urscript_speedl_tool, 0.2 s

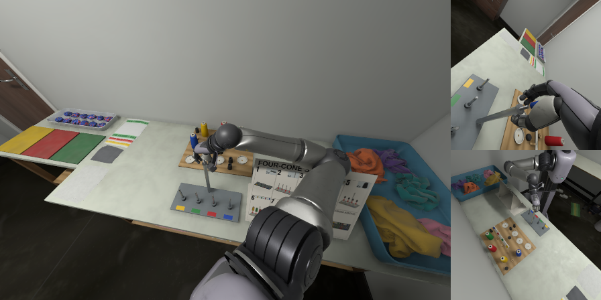R -82 464 343, 0 100 0, -86 0 52, 28, tips 13 19 104, 20 60 105, 5 60 105, -8 34 55. Base. Head -45 49. Camera 716, 0 75 66, 100 0 0

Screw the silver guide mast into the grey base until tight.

speedl(in_tool([0.000, 0.000, 0.000, 0.00, 0.00, 0.00]), a=5)
rq_move(166)
set_thumb([0.000, 0.000, 0.000])
set_index([0.000, 0.000, 0.000])
set_middle([0.000, 0.000, 0.000])
set_ring([0.000, 0.000, 0.000])
set_base([0.000, 0.000, 0.00])
set_head([0.00, 0.00])
